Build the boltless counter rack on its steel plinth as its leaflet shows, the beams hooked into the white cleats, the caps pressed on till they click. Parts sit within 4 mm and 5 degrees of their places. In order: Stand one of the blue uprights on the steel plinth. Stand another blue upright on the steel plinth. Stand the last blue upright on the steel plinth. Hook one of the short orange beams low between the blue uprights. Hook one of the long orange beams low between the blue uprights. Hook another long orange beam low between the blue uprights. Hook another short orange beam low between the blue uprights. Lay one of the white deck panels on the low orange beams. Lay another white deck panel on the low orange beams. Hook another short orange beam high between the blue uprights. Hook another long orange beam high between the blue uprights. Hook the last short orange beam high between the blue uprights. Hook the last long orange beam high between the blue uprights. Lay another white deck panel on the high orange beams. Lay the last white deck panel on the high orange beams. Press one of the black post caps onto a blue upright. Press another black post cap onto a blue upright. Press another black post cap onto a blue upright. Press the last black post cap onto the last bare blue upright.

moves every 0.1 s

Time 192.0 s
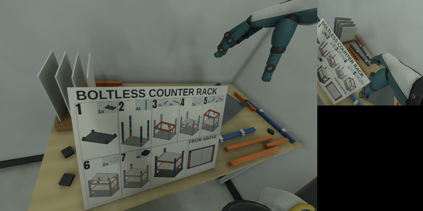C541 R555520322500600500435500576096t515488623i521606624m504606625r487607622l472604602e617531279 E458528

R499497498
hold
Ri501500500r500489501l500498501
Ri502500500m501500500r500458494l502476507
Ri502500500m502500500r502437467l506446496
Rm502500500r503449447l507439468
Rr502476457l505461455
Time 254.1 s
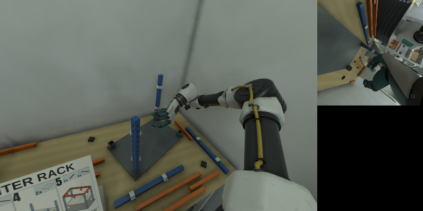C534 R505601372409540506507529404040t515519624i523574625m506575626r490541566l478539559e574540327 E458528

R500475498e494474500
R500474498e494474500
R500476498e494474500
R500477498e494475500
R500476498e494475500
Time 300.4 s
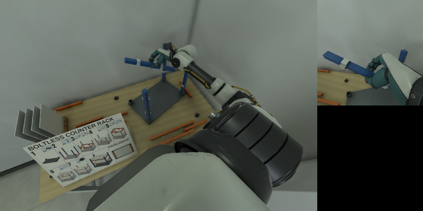C557 R490619400431572492472484595015t514531624i523560625m506561624r491541558l479538554e575600314 E462557

R488472509508497503500
R493484504
R497492500502499501500
R499496499501500500500
hold
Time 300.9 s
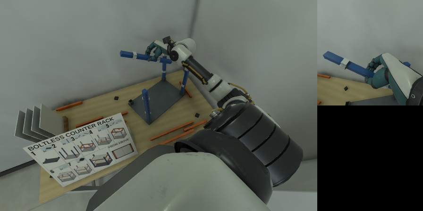C557 R487612403430571495470476592015t514531624i523560625m506561624r491541558l479538554e572600316 E462557

R499497498
hold
hold
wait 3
R500498497
R500497497
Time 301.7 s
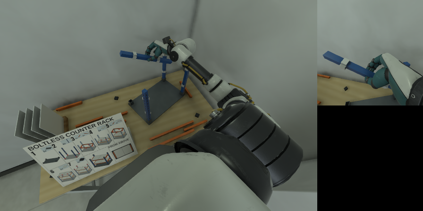C557 R487612403430571495470476592015t514531624i523560625m506561624r491541558l479538554e572600316 E462557

hold
hold
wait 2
R499501499
R499506499e501505500
R499512499e502512500
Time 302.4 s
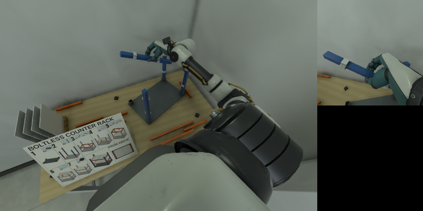C557 R487612403430571496470476592015t514531624i523560625m506561624r491541558l479538554e572600316 E462557

R500518498e503518501
R500523499e503522501
R500526499e502524500
R499526499e501524500
R499524498e502522500
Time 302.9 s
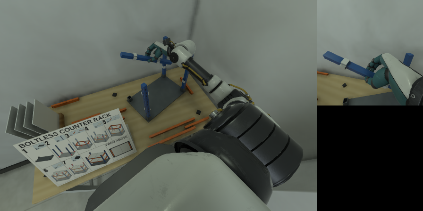C558 R487614402430571495470476592015t514531624i523560625m506561624r491541558l479538554e573601315 E462557

R499520499e503519502
R500519499e504519502
R500520499e504520502
R500522498e504521502
R499522498e504520502
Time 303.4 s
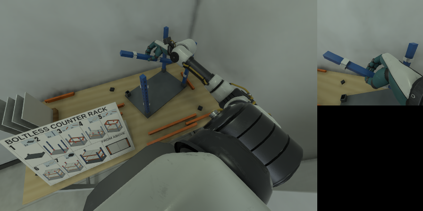C558 R489614401430571496470476592015t514531624i523560625m506561624r491541558l479538554e575600314 E462557

R499521499e504519502
R499519499e504518503
R500520499e505518503
R500521498e506518503
R500522498e505518503
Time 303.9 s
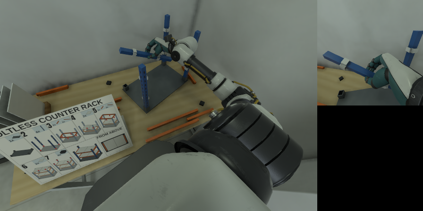C560 R491613398430571496470476592015t514531624i523560625m506561624r491541558l479538554e579597313 E462557

R499521499e505517503
R500521499e505517503
R500520499e506515503
R500519498e507513504
R499516498e508512505
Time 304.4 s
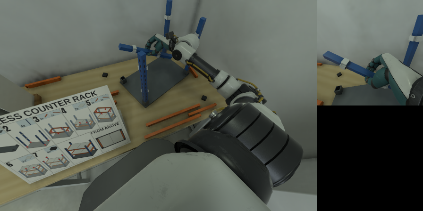C561 R493612395430571496470476592015t514531624i523560625m506561624r491541558l479538554e584594311 E462557

R499515498e510509506
R500509499e509505506
hold
hold
hold
